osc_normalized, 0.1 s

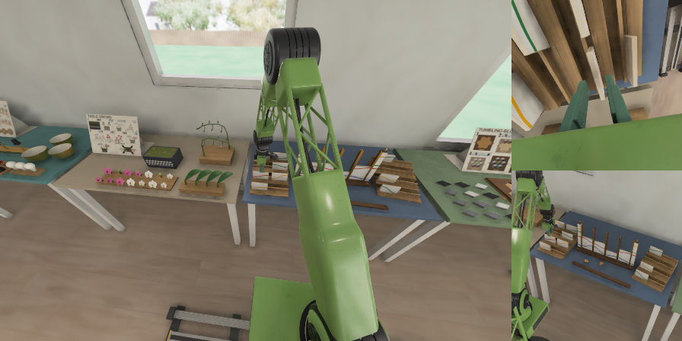R 786 253 849, 0 0 -100, -100 0 0, 28. Base. Camera 21 204 1588, 71 8 -70, 11 -99 0

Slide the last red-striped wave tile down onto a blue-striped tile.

[0.000, 0.000, 0.000, 0.000, 0.000, 0.000, 0.45, 0.000, 0.000, 0.000]
